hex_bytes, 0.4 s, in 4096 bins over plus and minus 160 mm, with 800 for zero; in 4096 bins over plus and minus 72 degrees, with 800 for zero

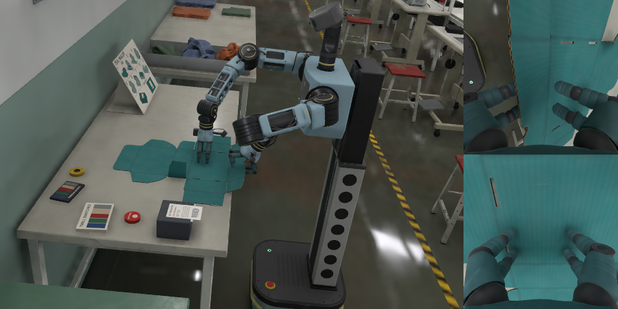R -35 1010 1806, 0 100 0, -5 0 -100, 76, tips 19 -46 131, 19 46 131, -19 45 131, -19 -47 131. L 103 1003 1689, -52 85 3, -85 -52 5, 34, tips 19 25 109, 19 -26 110, -19 -26 110, -19 25 109. Base. Camera 1807, 4 48 87, 100 -8 0

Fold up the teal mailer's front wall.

80080080080080080056D8008008008007F17FF80080080080081180680EA747C78A8803802B30800800800800800800800800800800800800800800800
